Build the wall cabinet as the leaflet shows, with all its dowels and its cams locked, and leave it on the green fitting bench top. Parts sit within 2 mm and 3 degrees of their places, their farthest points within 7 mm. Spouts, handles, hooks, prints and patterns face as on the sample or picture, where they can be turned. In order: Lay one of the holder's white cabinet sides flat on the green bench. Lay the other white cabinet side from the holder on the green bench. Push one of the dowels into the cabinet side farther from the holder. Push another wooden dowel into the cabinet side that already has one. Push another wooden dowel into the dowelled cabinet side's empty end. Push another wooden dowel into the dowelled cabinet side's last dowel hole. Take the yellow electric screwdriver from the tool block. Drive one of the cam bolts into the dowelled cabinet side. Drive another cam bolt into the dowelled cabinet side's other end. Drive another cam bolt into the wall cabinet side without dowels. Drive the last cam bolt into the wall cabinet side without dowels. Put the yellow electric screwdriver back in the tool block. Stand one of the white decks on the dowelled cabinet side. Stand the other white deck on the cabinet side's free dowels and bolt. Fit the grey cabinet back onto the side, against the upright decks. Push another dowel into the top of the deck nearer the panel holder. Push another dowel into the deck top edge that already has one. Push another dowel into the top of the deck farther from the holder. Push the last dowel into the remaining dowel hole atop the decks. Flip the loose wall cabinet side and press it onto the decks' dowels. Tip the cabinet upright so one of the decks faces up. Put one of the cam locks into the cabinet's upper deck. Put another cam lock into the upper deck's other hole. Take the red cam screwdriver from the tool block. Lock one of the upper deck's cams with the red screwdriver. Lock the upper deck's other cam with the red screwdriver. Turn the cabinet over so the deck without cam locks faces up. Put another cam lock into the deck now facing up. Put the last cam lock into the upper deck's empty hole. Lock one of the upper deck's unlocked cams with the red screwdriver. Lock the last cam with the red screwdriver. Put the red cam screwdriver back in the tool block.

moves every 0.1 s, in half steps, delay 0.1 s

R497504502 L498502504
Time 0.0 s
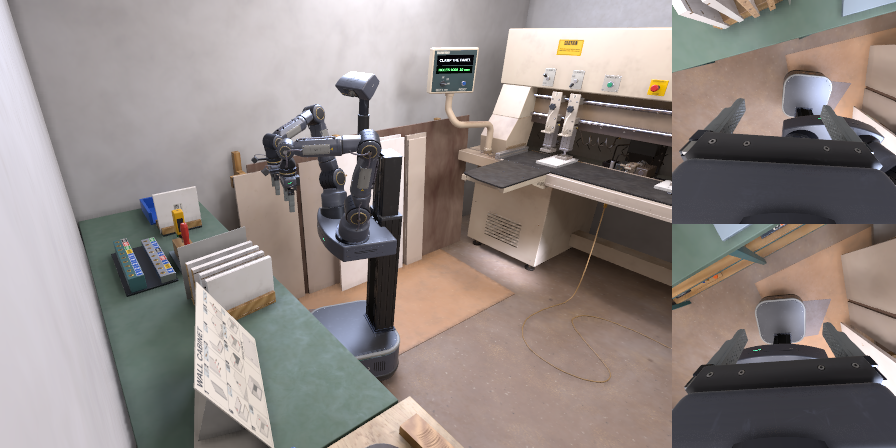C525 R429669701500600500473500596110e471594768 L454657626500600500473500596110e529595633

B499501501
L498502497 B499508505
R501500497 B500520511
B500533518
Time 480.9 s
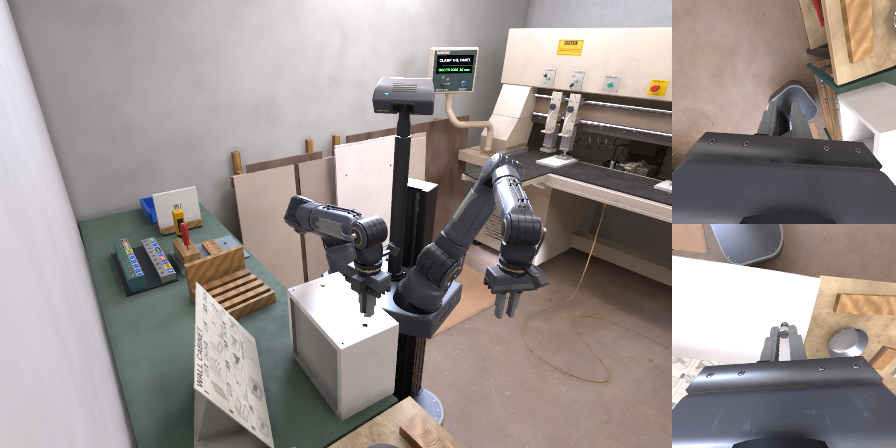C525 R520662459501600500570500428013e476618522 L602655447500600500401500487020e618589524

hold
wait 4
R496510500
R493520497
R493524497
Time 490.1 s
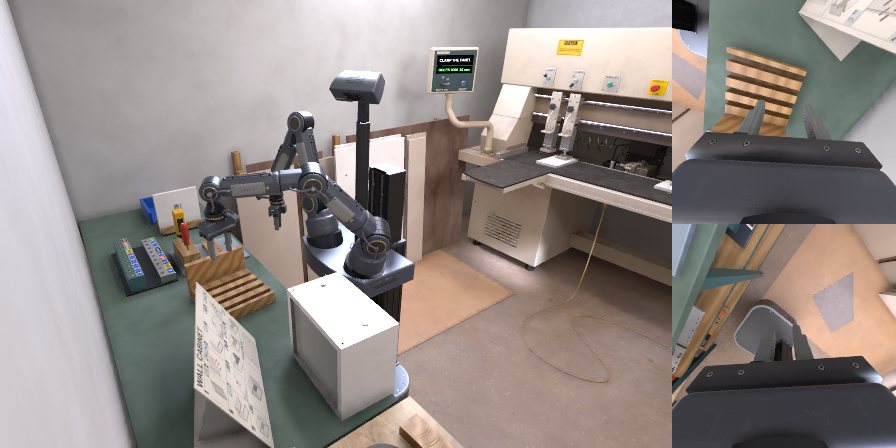C525 R430714693499600501519500598024e463586686 L403667546500600501437501423054e479605559

B508449466
B509444462
R503498501 B509440458
B509437456
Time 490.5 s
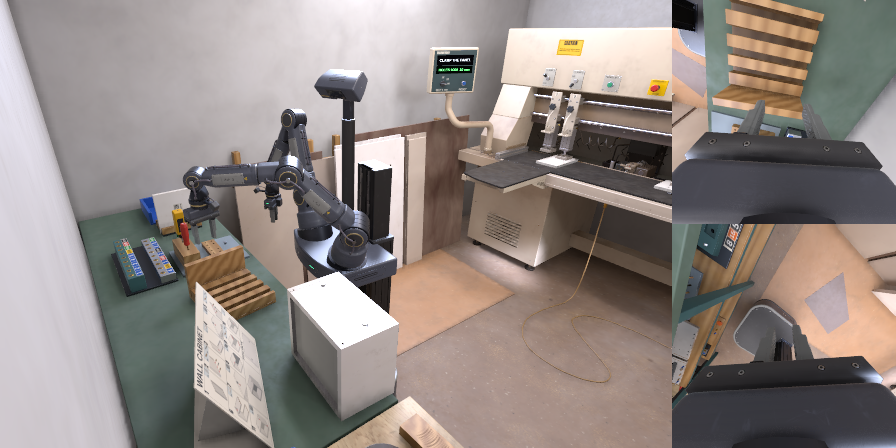C525 R422715719500600500529500596024e454586708 L380667576501600500429501429054e458605579

B509439458
B509442461
B508449465
B506458471
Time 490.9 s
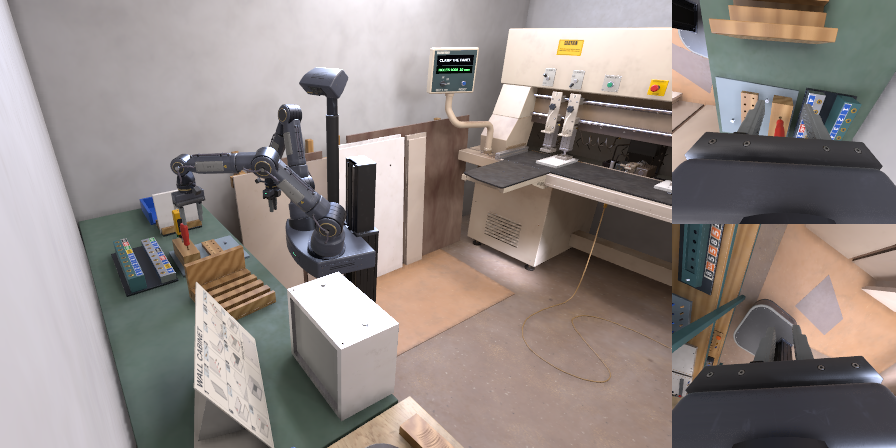C525 R416715751500600500541500591024e448586735 L357666614501600500421501439054e435604608

B505470479
B503482487
hold
hold
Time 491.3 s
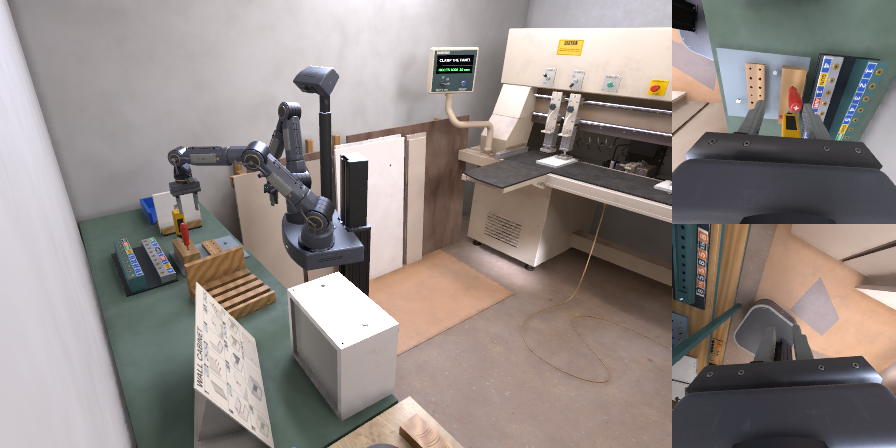C525 R416715768500600500547500588024e446586750 L348666636500600500417500444054e424604623

hold
hold
hold
L488510503
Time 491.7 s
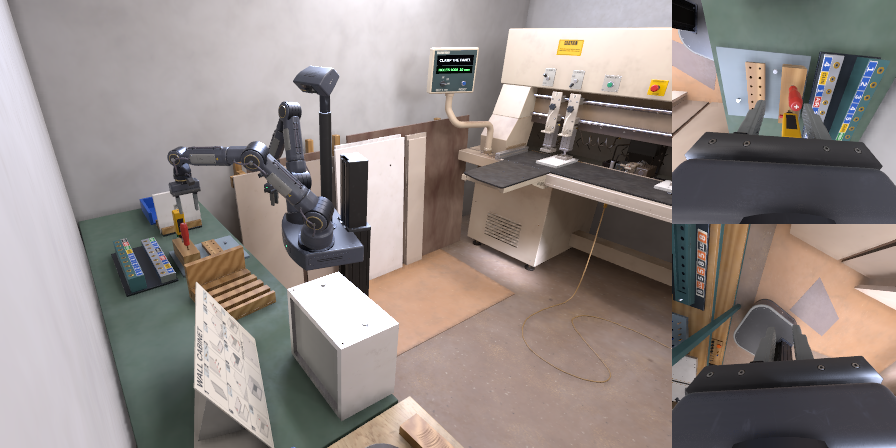C525 R416714768500600500547500588024e446586750 L348666636500600500417500444054e424605624

L476522503
L464534506
L458540508
L468538506
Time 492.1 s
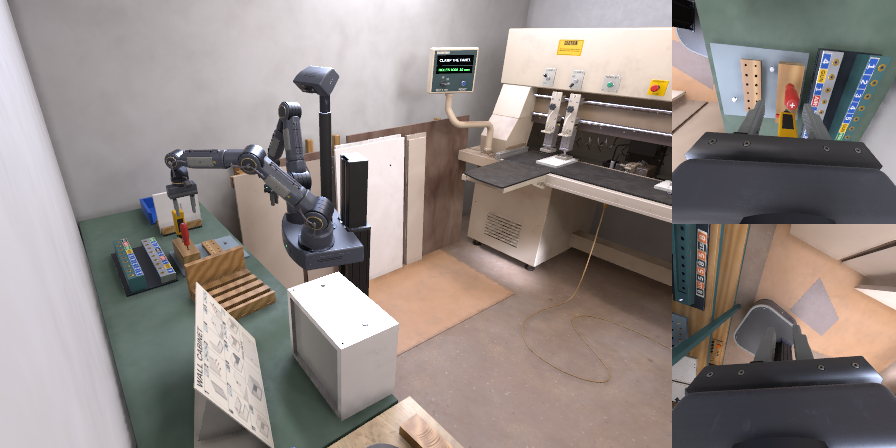C525 R416714768500600500547500588024e446586750 L343670636501600500417501444054e420609625

L483532503
L494518501
hold
hold
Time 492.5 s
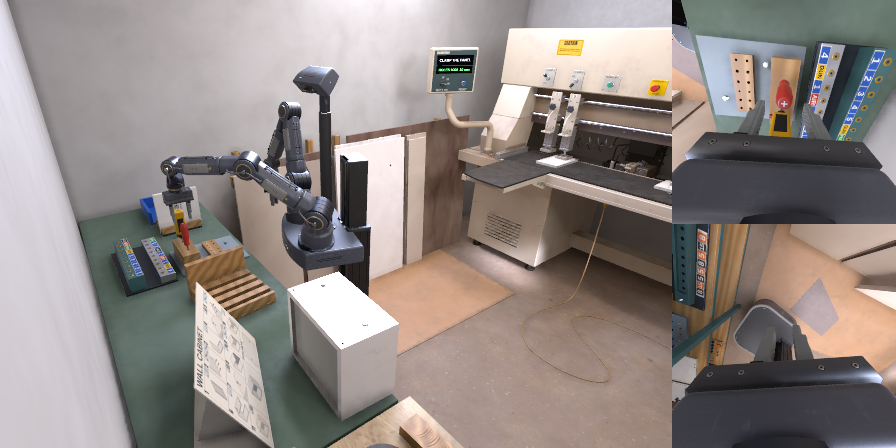C525 R416714768500600500547500588024e446586750 L339677637501600500417501444054e415614626

hold
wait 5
L496502505
hold
L498504504
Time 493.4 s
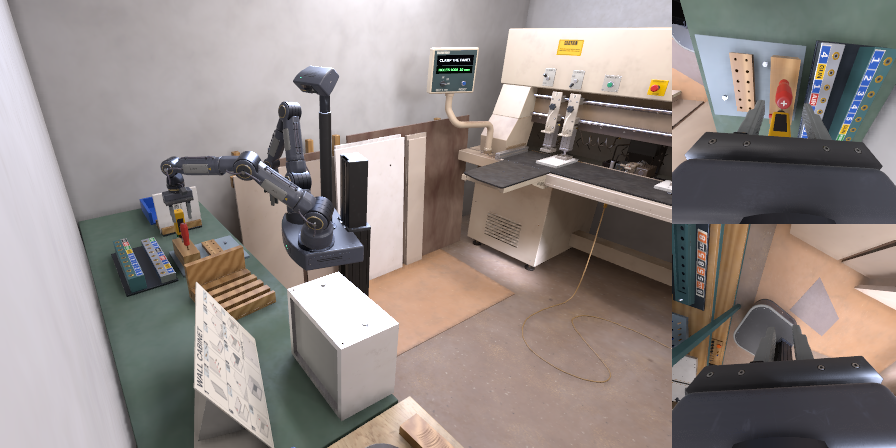C525 R416714768500600500547500588024e446586750 L338677637500600500417500444054e415615626

hold
hold
hold
L501518502498500501500
L501538502
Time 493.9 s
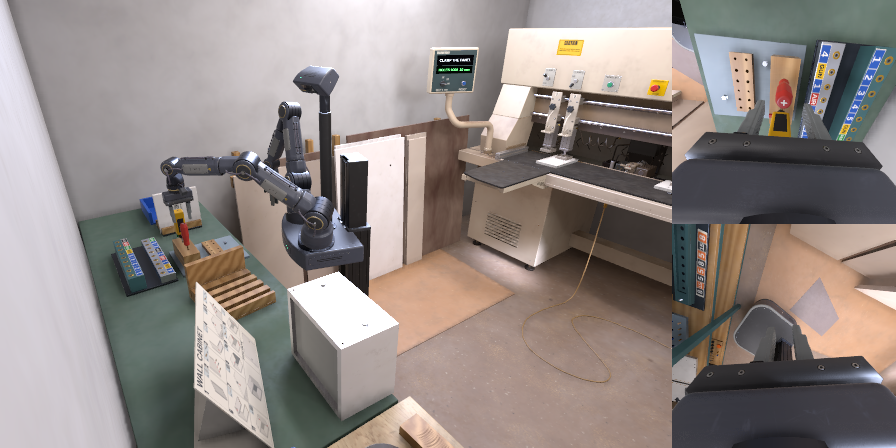C525 R416714768500600500547500588024e446586750 L338677637500600500417500444054e415615627

L500556500497500499500
L500568500
L500574500500500500500
L500570500
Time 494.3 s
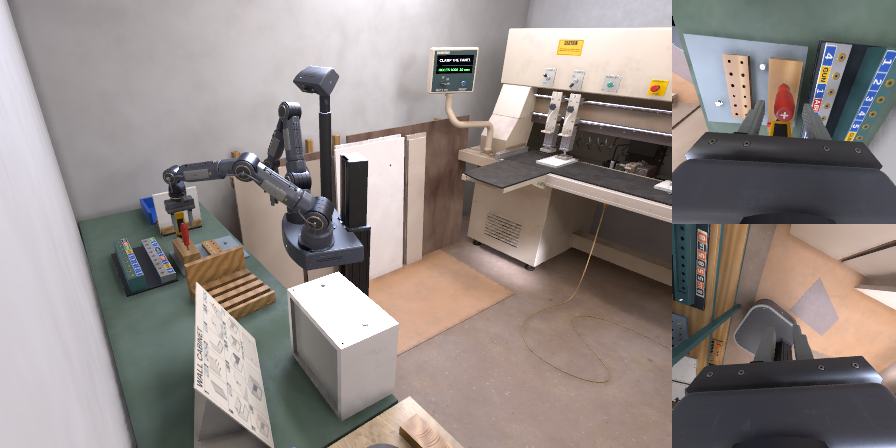C525 R416714768500600500547500588024e446586750 L338688637501600498417500444054e414616627

L500558500
L498540501500500500460
L498524501500500500460
L500510500500500500460
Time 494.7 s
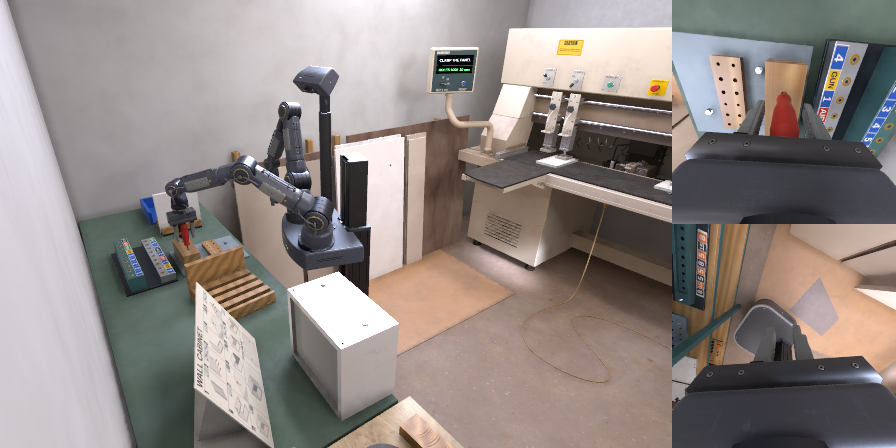C525 R416714768500600500547500588024e446586750 L338700637500600499417500444054e412619627

hold
hold
L499500503500500500461
hold
